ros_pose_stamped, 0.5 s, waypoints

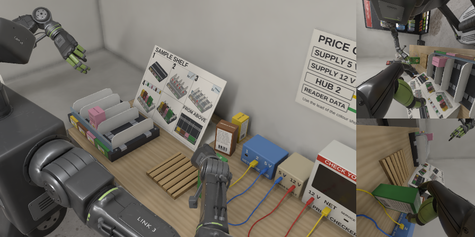R 461 -306 130, 71 -10 -70, 14 99 1, 54, tips 15 13 125, 24 82 125, 6 82 125, -10 40 66, -22 39 60. L 478 306 286, 54 -39 -75, 57 82 -1, 69, tips 15 -5 124, 24 -89 125, 6 -89 125, -10 -40 66, -22 -39 60. Base. Camera -190 -676 887, 63 49 -61, 62 -79 0
right_pose: {position: {x: 0.4612, y: -0.3061, z: 0.1299}, orientation: {x: 0.067, y: 0.920, z: -0.025, w: 0.385}}
right_gripper: {position: 0.0538}
right_thumb: {thumb_x: 0.0153, thumb_y: 0.0132, thumb_z: 0.1246}
right_index: {index_x: 0.0236, index_y: 0.0819, index_z: 0.1255}
right_middle: {middle_x: 0.0065, middle_y: 0.0821, middle_z: 0.1252}
right_ring: {ring_x: -0.0101, ring_y: 0.0401, ring_z: 0.0655}
right_little: {little_x: -0.0217, little_y: 0.0388, little_z: 0.0595}
left_pose: {position: {x: 0.4779, y: 0.3060, z: 0.2862}, orientation: {x: 0.280, y: 0.892, z: -0.110, w: 0.339}}
left_gripper: {position: 0.0693}
left_thumb: {thumb_x: 0.0149, thumb_y: -0.0046, thumb_z: 0.1244}
left_index: {index_x: 0.0239, index_y: -0.0888, index_z: 0.1254}
left_middle: {middle_x: 0.0058, middle_y: -0.0891, middle_z: 0.1253}
left_ring: {ring_x: -0.0098, ring_y: -0.0402, ring_z: 0.0660}
left_little: {little_x: -0.0215, little_y: -0.0389, little_z: 0.0596}
base: {forward: 0.0000, left: 0.0000, turn_left: 0.000}

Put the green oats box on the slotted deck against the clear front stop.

right_pose: {position: {x: 0.4611, y: -0.3065, z: 0.1265}, orientation: {x: 0.067, y: 0.920, z: -0.025, w: 0.385}}
right_gripper: {position: 0.0473}
right_thumb: {thumb_x: 0.0151, thumb_y: 0.0155, thumb_z: 0.1246}
right_index: {index_x: 0.0236, index_y: 0.0775, index_z: 0.1255}
right_middle: {middle_x: 0.0065, middle_y: 0.0777, middle_z: 0.1252}
right_ring: {ring_x: -0.0102, ring_y: 0.0403, ring_z: 0.0660}
right_little: {little_x: -0.0214, little_y: 0.0388, little_z: 0.0596}
left_pose: {position: {x: 0.4780, y: 0.3061, z: 0.2864}, orientation: {x: 0.280, y: 0.891, z: -0.110, w: 0.339}}
left_thumb: {thumb_x: 0.0151, thumb_y: -0.0041, thumb_z: 0.1244}
left_index: {index_x: 0.0238, index_y: -0.0885, index_z: 0.1252}
left_middle: {middle_x: 0.0057, middle_y: -0.0895, middle_z: 0.1253}
left_ring: {ring_x: -0.0099, ring_y: -0.0402, ring_z: 0.0654}
left_little: {little_x: -0.0214, little_y: -0.0390, little_z: 0.0597}
